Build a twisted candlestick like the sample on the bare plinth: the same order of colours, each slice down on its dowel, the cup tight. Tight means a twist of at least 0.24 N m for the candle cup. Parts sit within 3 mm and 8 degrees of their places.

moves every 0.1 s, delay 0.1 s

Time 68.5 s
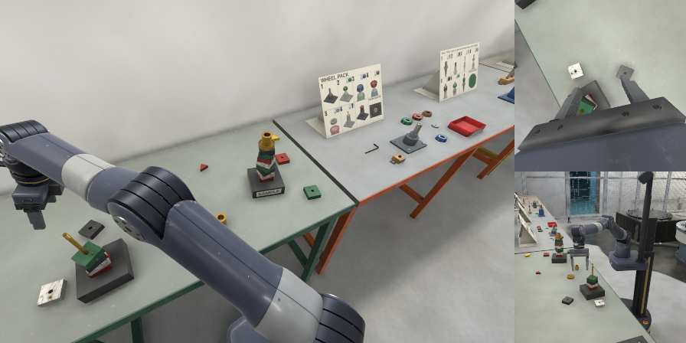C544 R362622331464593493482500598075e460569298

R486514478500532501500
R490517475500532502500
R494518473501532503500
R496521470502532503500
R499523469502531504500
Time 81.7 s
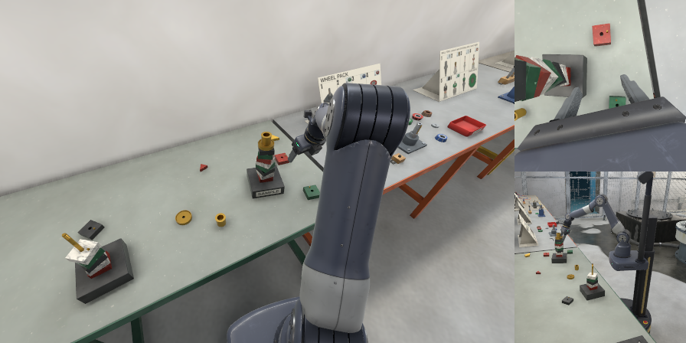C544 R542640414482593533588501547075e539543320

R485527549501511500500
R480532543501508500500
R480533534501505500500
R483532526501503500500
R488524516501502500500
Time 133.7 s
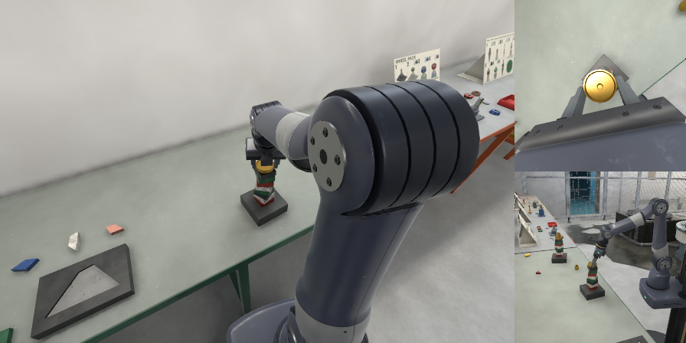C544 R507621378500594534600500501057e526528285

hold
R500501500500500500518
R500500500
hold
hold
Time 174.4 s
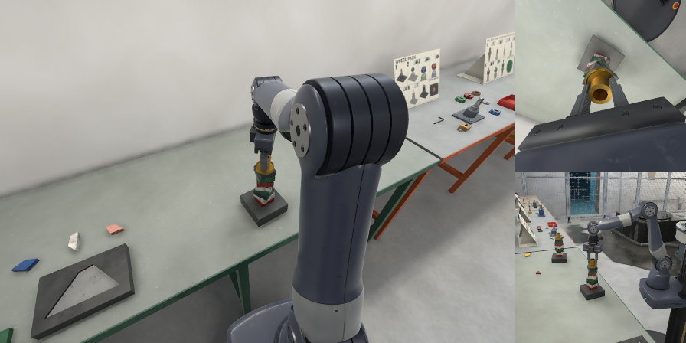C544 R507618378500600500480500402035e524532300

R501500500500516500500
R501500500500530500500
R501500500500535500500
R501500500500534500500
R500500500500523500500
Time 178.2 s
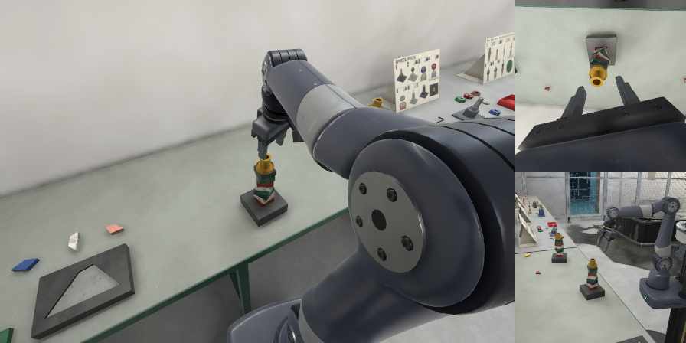C544 R510594365494597525431514429058e530526269

done
